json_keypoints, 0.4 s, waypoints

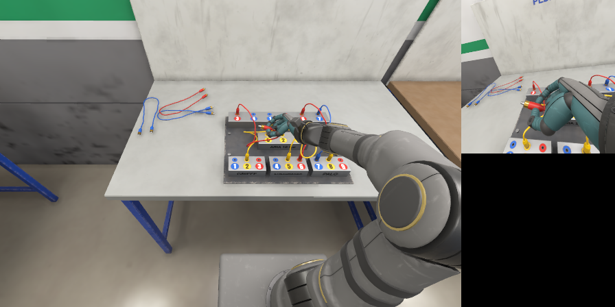R 499 47 197, 17 80 -57, 98 -21 -1, 3, tips 13 27 90, 15 47 92, 5 37 53. Base. Head 0 50. Camera 16 159 652, 64 0 -77, 0 -100 0
{"arm": {"points": [478.7, -48.9, 265.4, 488.0, 49.9, 196.9, 510.3, 45.0, 196.7], "thumb": [13.4, 26.8, 90.1], "index": [15.5, 47.3, 91.7], "middle": [5.5, 37.1, 53.3]}, "base": [0.0, 0.0, 0.000], "head": [0.001, 0.873]}

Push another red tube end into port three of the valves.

{"arm": {"points": [487.2, -46.7, 262.4, 489.1, 47.8, 187.8, 509.0, 45.2, 187.7], "thumb": [15.4, 38.4, 84.5], "index": [17.3, 37.0, 84.5], "middle": [5.5, 37.1, 53.2]}, "base": [0.1, 0.1, 0.000]}
